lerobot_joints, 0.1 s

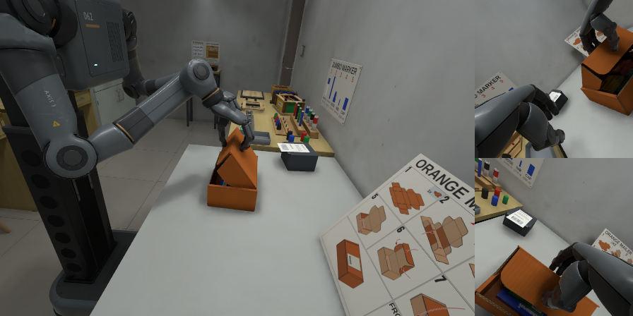R joints 13 16 -37 120 -8 -92 46, 516 -83 962, 4 0 -100, 100 -7 4, 41, tips 17 17 123, 26 75 125, 6 75 124, -15 73 121. L joints -12 32 -22 135 10 -54 17, 486 166 953, 31 -10 -95, -89 34 -32, 29, tips 17 -24 124, 26 -69 125, 6 -69 125, -13 -41 67. Torso joints 716. Base. Camera 518 -720 1249, 2 88 -47, 100 2 8
{"right_j1.pos": 13.0, "right_j2.pos": 16.4, "right_j3.pos": -37.2, "right_j4.pos": 119.8, "right_j5.pos": -7.6, "right_j6.pos": -91.9, "right_j7.pos": 46.2, "right_grip.pos": 43, "right_thumb_x.pos": 16.9, "right_thumb_y.pos": 17.5, "right_thumb_z.pos": 123.4, "right_index_x.pos": 26.1, "right_index_y.pos": 74.5, "right_index_z.pos": 124.5, "right_middle_x.pos": 5.6, "right_middle_y.pos": 75.2, "right_middle_z.pos": 124.4, "right_ring_x.pos": -14.9, "right_ring_y.pos": 72.8, "right_ring_z.pos": 120.9, "left_j1.pos": -12.3, "left_j2.pos": 31.8, "left_j3.pos": -21.9, "left_j4.pos": 134.6, "left_j5.pos": 9.6, "left_j6.pos": -54.4, "left_j7.pos": 17.1, "left_grip.pos": 30, "left_thumb_x.pos": 17.0, "left_thumb_y.pos": -24.1, "left_thumb_z.pos": 123.7, "left_index_x.pos": 25.6, "left_index_y.pos": -69.5, "left_index_z.pos": 124.6, "left_middle_x.pos": 5.6, "left_middle_y.pos": -69.3, "left_middle_z.pos": 124.6, "left_ring_x.pos": -13.1, "left_ring_y.pos": -40.5, "left_ring_z.pos": 66.7, "t1.pos": 715.9, "forward.pos": 0.0, "left.pos": 0.0, "turn_left.pos": 0.0}

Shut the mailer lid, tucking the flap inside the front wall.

{"right_j1.pos": 8.5, "right_j2.pos": 18.6, "right_j3.pos": -40.6, "right_j4.pos": 121.4, "right_j5.pos": -14.8, "right_j6.pos": -85.6, "right_j7.pos": 49.8, "right_grip.pos": 27, "right_thumb_x.pos": 17.6, "right_thumb_y.pos": 23.0, "right_thumb_z.pos": 122.7, "right_index_x.pos": 26.2, "right_index_y.pos": 71.6, "right_index_z.pos": 124.1, "right_middle_x.pos": 5.6, "right_middle_y.pos": 73.6, "right_middle_z.pos": 124.1, "right_ring_x.pos": -14.9, "right_ring_y.pos": 72.2, "right_ring_z.pos": 120.9, "left_j1.pos": -12.3, "left_j2.pos": 31.8, "left_j3.pos": -21.9, "left_j4.pos": 134.6, "left_j5.pos": 9.6, "left_j6.pos": -54.4, "left_j7.pos": 17.1, "left_grip.pos": 30, "left_thumb_x.pos": 16.9, "left_thumb_y.pos": -24.1, "left_thumb_z.pos": 123.8, "left_index_x.pos": 25.6, "left_index_y.pos": -69.5, "left_index_z.pos": 123.8, "left_middle_x.pos": 5.6, "left_middle_y.pos": -69.4, "left_middle_z.pos": 124.5, "left_ring_x.pos": -13.1, "left_ring_y.pos": -40.6, "left_ring_z.pos": 66.7, "t1.pos": 715.9, "forward.pos": 0.0, "left.pos": 0.0, "turn_left.pos": 0.0}
